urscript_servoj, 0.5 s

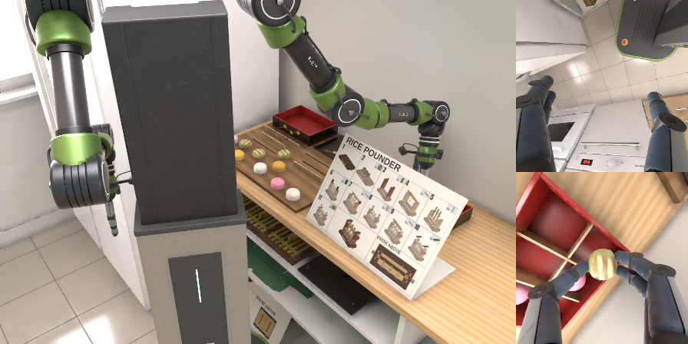R joints 77 29 52 -20 -94 -56, 197 -746 77, 25 -8 -96, 91 -32 26, 35, tips 0 -27 145, 12 25 146, -12 26 146. L joints 4 -48 131 0 -108 -1, 145 223 124, 25 1 -97, -97 -5 -25, 126, tips 0 75 145, 12 -74 147, -12 -74 147. Torso joints 837. Base. Camera -1011 -32 987, 82 -12 -56, -16 -99 -2
servoj([1.3379, 0.4998, 0.8999, -0.3572, -1.6452, -0.9847]) # right
rq_move(184) # right
set_thumb([0.000, -0.027, 0.145]) # right
set_index([0.012, 0.025, 0.146]) # right
set_middle([-0.012, 0.026, 0.146]) # right
servoj([0.0619, -0.8465, 2.2786, -0.0036, -1.8793, -0.0095]) # left
rq_move(0) # left
set_thumb([0.000, 0.075, 0.145]) # left
set_index([0.012, -0.074, 0.147]) # left
set_middle([-0.012, -0.074, 0.147]) # left
set_torso([0.837])
set_base([0.000, 0.000, 0.0000])

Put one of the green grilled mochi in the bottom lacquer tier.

servoj([1.3393, 0.5099, 0.8305, -0.3577, -1.5887, -0.9644]) # right
rq_move(213) # right
set_thumb([0.000, -0.021, 0.144]) # right
set_index([0.012, 0.021, 0.145]) # right
set_middle([-0.012, 0.022, 0.145]) # right
servoj([0.0602, -0.8466, 2.2788, -0.0031, -1.8794, -0.0077]) # left
set_base([0.000, 0.000, 0.0002])
